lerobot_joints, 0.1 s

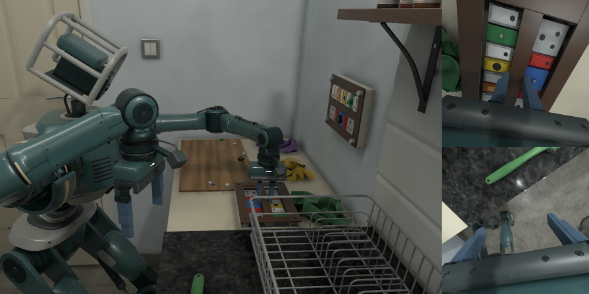R joints 130 61 -99 105 -63 111 -133, 382 -298 249, 0 0 -100, 0 -100 0, 110. L joints 91 32 -85 76 90 -96 -27, 548 180 56, -2 0 -100, -95 -32 2, 24. Torso joints 260. Base. Camera 684 -830 617, -25 90 -36, 96 28 2
{"right_j1.pos": 130.5, "right_j2.pos": 60.8, "right_j3.pos": -98.6, "right_j4.pos": 104.6, "right_j5.pos": -63.4, "right_j6.pos": 110.7, "right_j7.pos": -132.8, "right_grip.pos": 100, "left_j1.pos": 90.5, "left_j2.pos": 31.6, "left_j3.pos": -85.5, "left_j4.pos": 76.2, "left_j5.pos": 89.9, "left_j6.pos": -95.6, "left_j7.pos": -27.1, "left_grip.pos": 22, "t1.pos": 260.4, "forward.pos": 0.0, "left.pos": 0.0, "turn_left.pos": 0.0}

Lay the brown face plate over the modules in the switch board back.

{"right_j1.pos": 130.5, "right_j2.pos": 60.8, "right_j3.pos": -98.6, "right_j4.pos": 104.6, "right_j5.pos": -63.4, "right_j6.pos": 110.7, "right_j7.pos": -132.8, "right_grip.pos": 100, "left_j1.pos": 89.9, "left_j2.pos": 31.6, "left_j3.pos": -85.6, "left_j4.pos": 76.1, "left_j5.pos": 89.6, "left_j6.pos": -95.2, "left_j7.pos": -27.2, "left_grip.pos": 0, "t1.pos": 260.4, "forward.pos": 0.0, "left.pos": 0.0, "turn_left.pos": 0.0}
